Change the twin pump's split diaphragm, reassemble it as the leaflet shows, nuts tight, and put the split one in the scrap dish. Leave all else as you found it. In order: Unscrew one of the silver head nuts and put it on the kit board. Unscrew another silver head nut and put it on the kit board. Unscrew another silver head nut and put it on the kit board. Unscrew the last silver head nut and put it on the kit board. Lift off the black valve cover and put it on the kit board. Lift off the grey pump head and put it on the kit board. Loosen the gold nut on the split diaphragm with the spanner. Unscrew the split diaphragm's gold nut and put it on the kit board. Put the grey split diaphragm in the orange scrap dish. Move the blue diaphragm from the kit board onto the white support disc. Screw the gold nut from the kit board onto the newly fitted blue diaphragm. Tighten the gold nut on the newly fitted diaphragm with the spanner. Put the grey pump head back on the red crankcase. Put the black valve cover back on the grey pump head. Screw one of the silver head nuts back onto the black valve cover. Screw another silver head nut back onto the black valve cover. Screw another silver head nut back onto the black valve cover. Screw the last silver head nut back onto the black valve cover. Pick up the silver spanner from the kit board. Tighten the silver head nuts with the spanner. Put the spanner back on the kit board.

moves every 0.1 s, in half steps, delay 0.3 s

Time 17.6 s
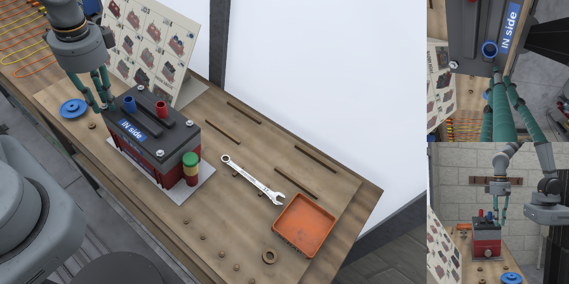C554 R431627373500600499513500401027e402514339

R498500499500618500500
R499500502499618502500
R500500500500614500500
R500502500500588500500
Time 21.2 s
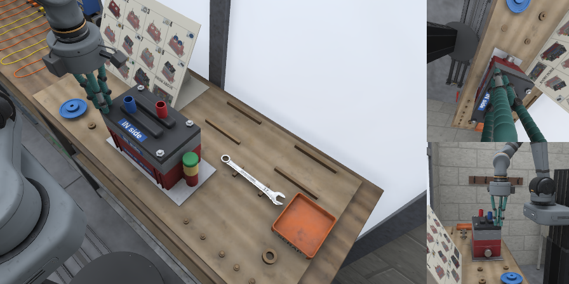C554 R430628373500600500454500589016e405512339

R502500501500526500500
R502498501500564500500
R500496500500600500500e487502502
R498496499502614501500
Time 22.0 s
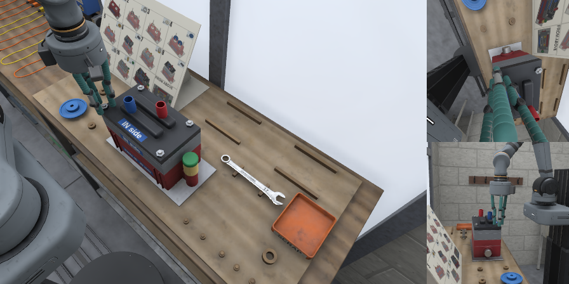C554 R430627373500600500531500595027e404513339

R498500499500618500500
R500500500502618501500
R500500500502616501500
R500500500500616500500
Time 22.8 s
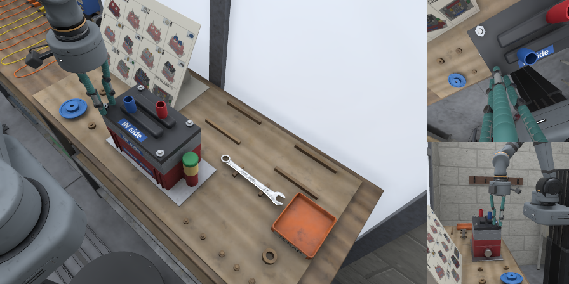C554 R431627373500600500586500448027e402513339

R500500500502618501500
R500500500500618500500e491508498
R500500500500618500500
R498500499500618500500
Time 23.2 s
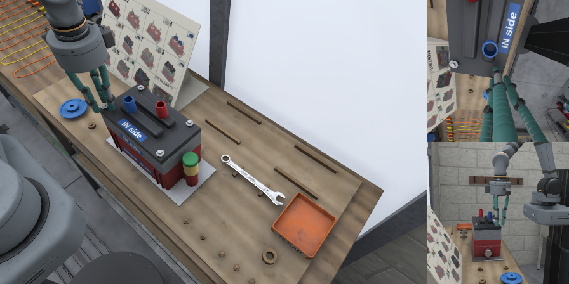C554 R431627373500600500513500401027e402514339

R500500500500620500500
R502500501500620500500
R499500502500612500500
R497502500500588500500
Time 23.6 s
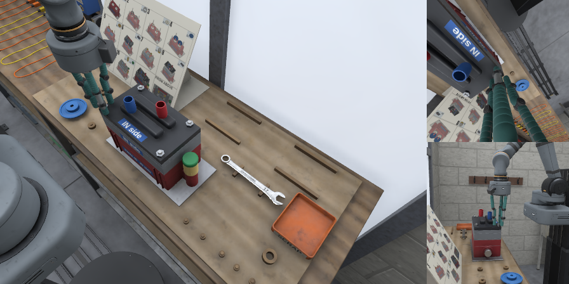C554 R431627373500600500430500428027e401515339

R500504500500562500485
R500504500500538500500
R500502500500512500500
R500502500500460500500
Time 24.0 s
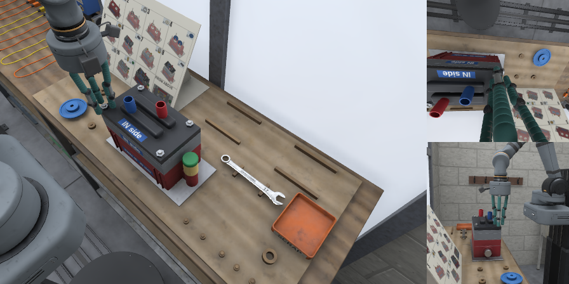C554 R430627373500600500400500495027e401515339

R502500501500410500500
R502500501500388500500
R500500500501384498500
R500500500501384498500
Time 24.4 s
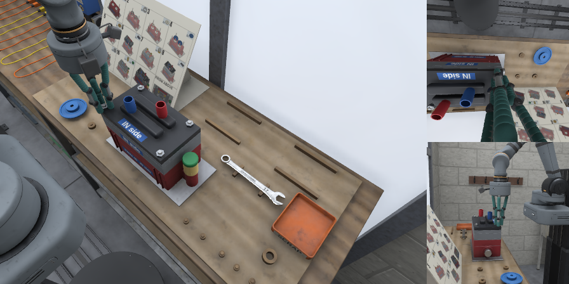C554 R430628373500600500401500484016e401515339

R502500501498384499500
R502500501498384499500e497506500
R502500501500384500500
R500500500501386498500
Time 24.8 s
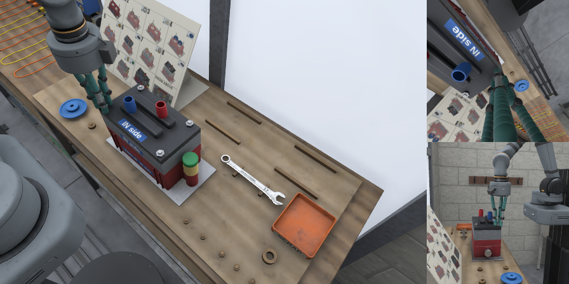C554 R430628373500600500449500414016e402514339

R502500501500384500500
R502500501500386500500
R502500501500384500500
R502500501498384499500
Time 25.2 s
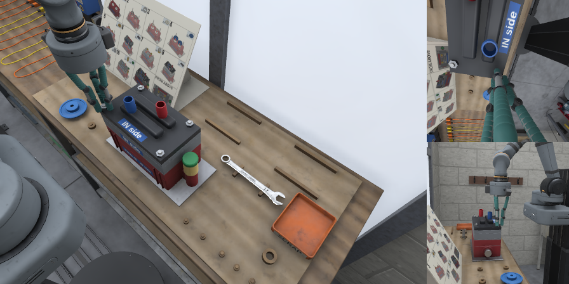C554 R430628373500600500534500406016e401515339

R502500501498384499500
R502500501500384500500
R502500501500386500500
R502500501501386498500
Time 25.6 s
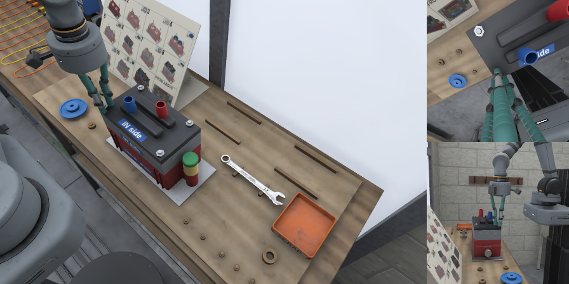C554 R430628373500600500594500467016e402514339

R500500500501386498500
R502500501498384499500
R502500501498384499500
R502500501500386500500e498500499
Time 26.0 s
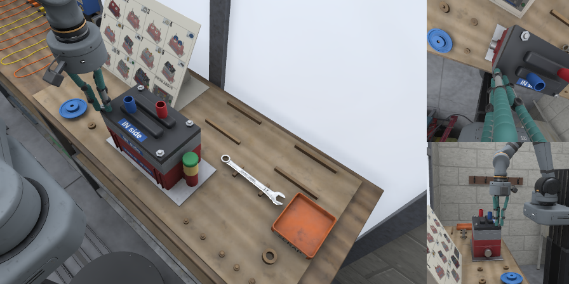C554 R430627373500600500586500551016e403513339

R500500500501386498500
R500500500500384497500
R502500501498394499500
R502500501500434500500
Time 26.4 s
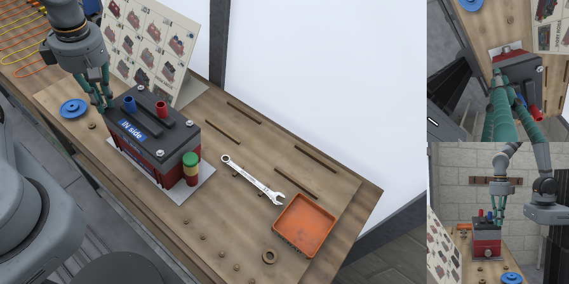C554 R430627373499600500515500599016e404513339

hold
R500500500500496500500
hold
hold
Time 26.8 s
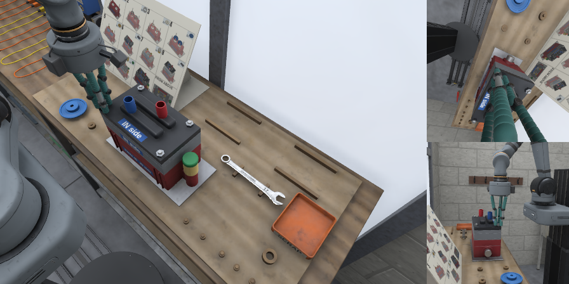C554 R430627373500600500455500589016e405512339

R500500500500510500511
R500500500500526500500
R500498500500564500500
R500496500500600500500
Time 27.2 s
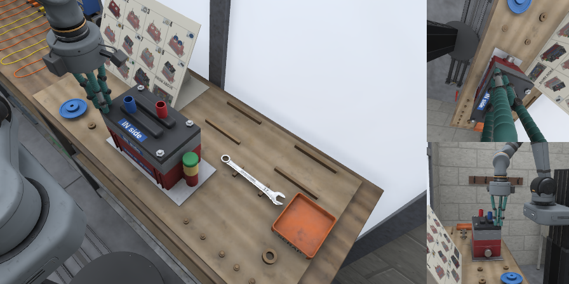C554 R430627373500600500455500589016e405512339

R500496500500614500500
R500498500500618500500
R500500500502620501500
R500500500502618501500
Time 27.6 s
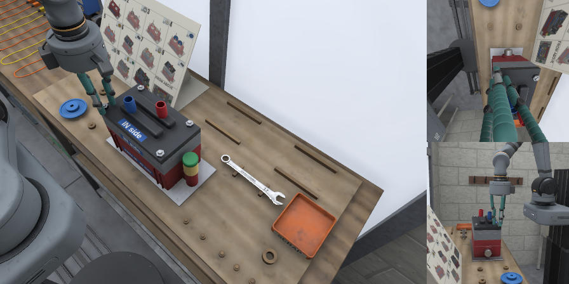C554 R431627373500600500509500600027e404512339

R500500500500616500500
R500500500500618500500
R500500500500618500500
R500500500500618500500
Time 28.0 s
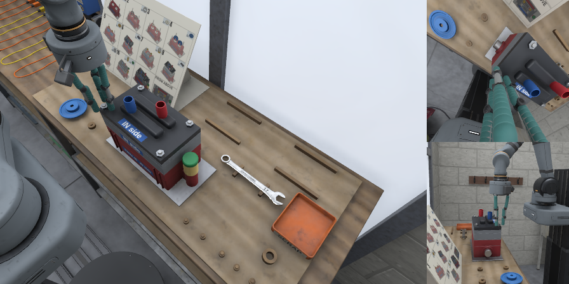C554 R431627373500600500584500554027e403513339

R500500500502616501500
R500500500502616501500
R500500500500618500500
R500500500500618500500
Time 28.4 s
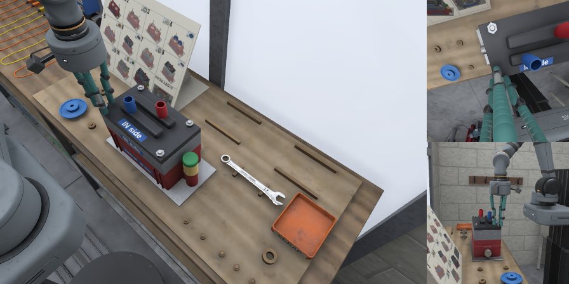C554 R431627373500600500595500468027e402513339

R500500500500618500500
R500500500500616500500e491506498
R500500500502618501500
R498500499502616501500
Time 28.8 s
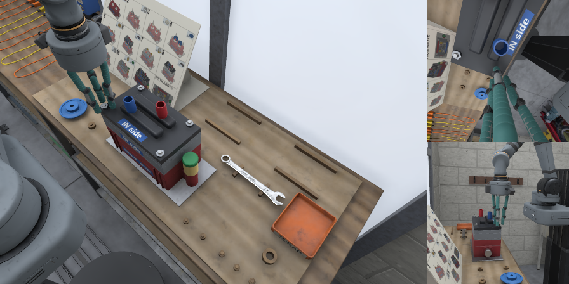C554 R431627373500600500534500406027e402514339

R500500500500616500500
R502500501500618500500
R500500500500618500500
R498500499500612500500
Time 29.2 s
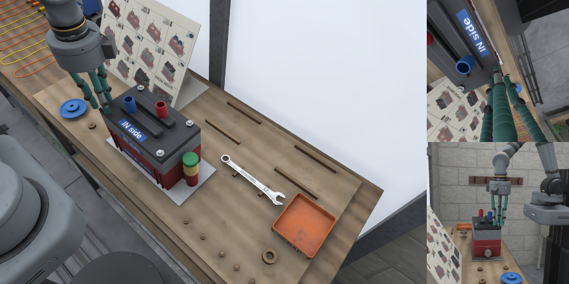C554 R431627373499600500448500415027e401515339

R500502500500588500500
R502504501500562500485
R500504500500538500500
R500502500500512500500
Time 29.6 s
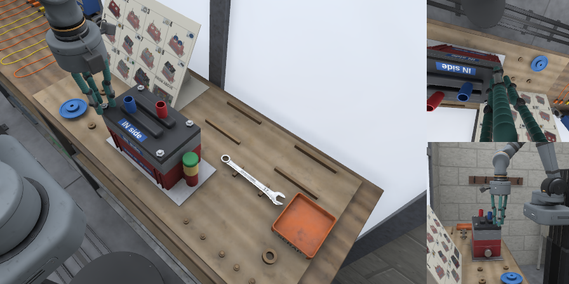C554 R430627373500600500401500483027e401515338

R500500500500462500500
R500500500500414500500
R500500500498394499500
R500500500498392499500
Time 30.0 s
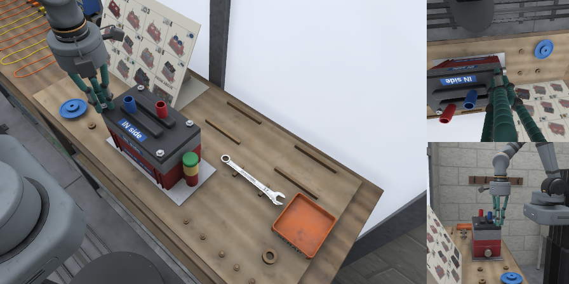C554 R430627373500600500400500502017e401515339

R500500500500392500500e497502497
R500500500500392500500
R500500500501390498500
R500500500500392500500
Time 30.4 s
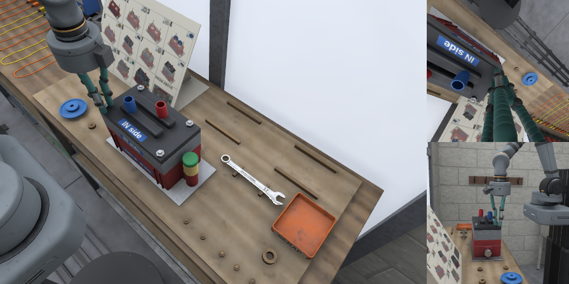C554 R430627373500600499428500431016e401514339

R502500501500392500500
R502500501500392500500
R502500501498392499500
R500500500498392499500
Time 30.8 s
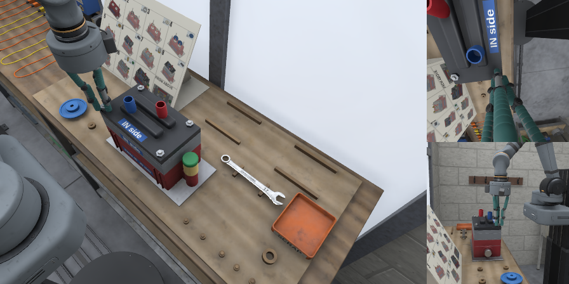C554 R430627373500600500502500400016e401514339

R500500500500392500500
R502500501500392500500
R502500501500392500500
R502500501500392500500e497502500
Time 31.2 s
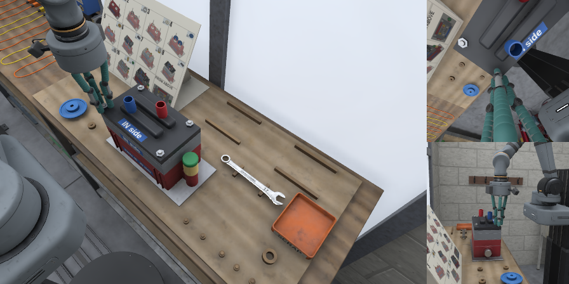C554 R430627373500600500575500434016e402514339

R502500501498392499500
R500500500500392497500
R502500501501392498500
R502500501500392500500
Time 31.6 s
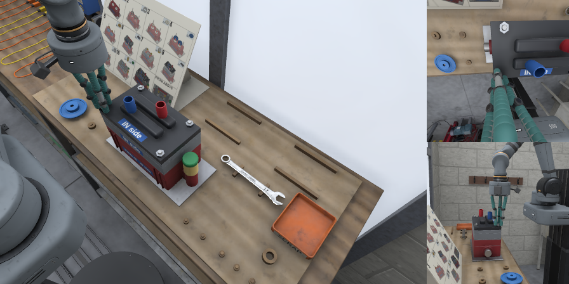C554 R430627373499600500599501510016e402514339

R501500498498392499500
R500498500500392500500
R500496500500392500500
R501496498500400500500
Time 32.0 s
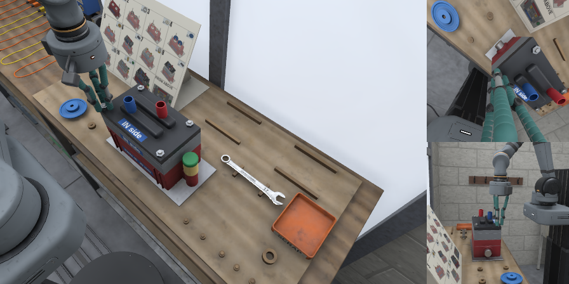C554 R430627373500600500560500580016e403513339

R500498500500438500500
R500500500500478500500
hold
hold
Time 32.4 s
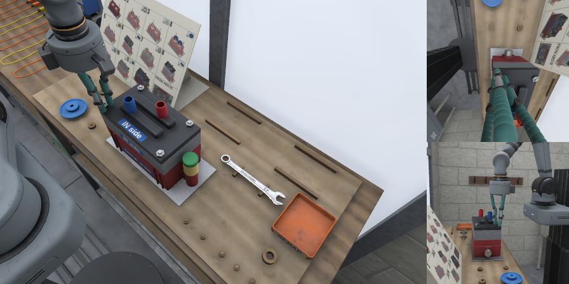C554 R431626373500600500489500599016e404512339

R500486500
R500470500500502500500
R504452495500512500500
R513440488500528500500
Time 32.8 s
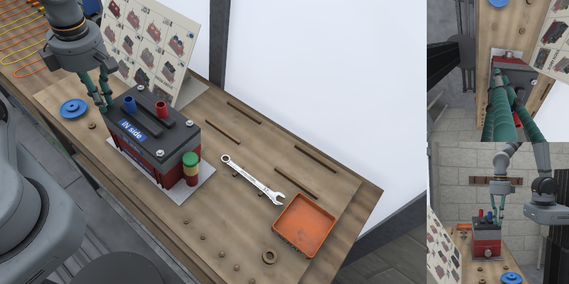C554 R431626373500600500485500599016e404512339

R534438474499554502500
R553444461499576502500
R569460449499584502500
R578478441497586500500
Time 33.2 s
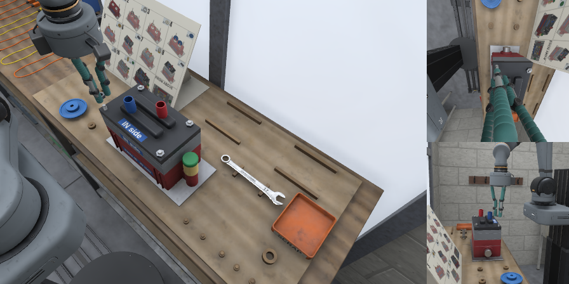C554 R433615371500600501500499600016e400511332

R581498438497580500500
R582510437498576499500
R582518437498572499500
R578524438498570499500
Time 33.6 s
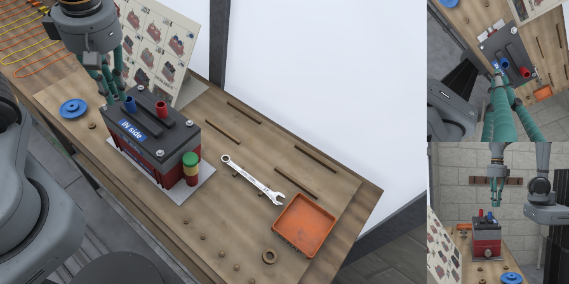C554 R448607360500600500559500581016e401511329

R578530441498568499500
R578536441498564499500
R574542443500562497500
R572548443500564497500
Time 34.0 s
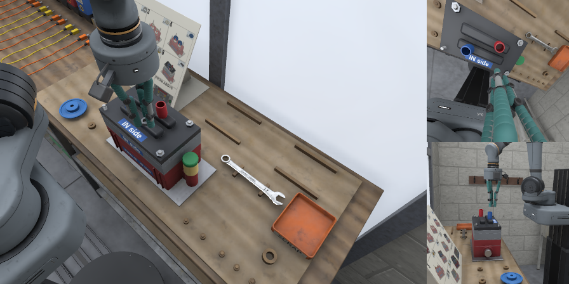C554 R465612346499600500592501538016e412511332

R569552446500564497500e582524492
R568556450500562497500
R562562451498560499500
R559568454498560499500
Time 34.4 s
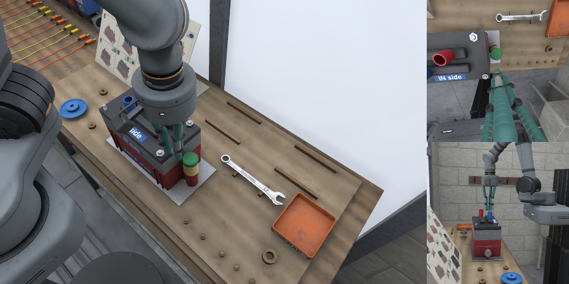C554 R481622333499600500600501491016e431513332

R557574460500560497500
R550580464500560497500
R538586472500556497500
R530588478500548497500
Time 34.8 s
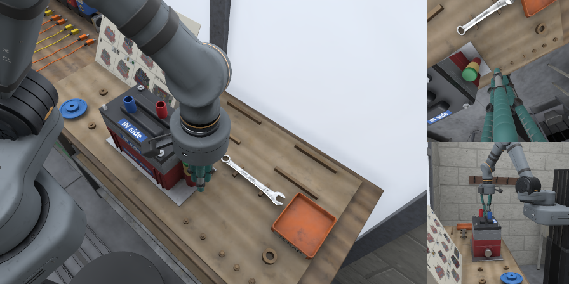C554 R494636323499600500585501447016e451520328

R519578487500528497500
R508568497500510497500
R502556501
R499548502
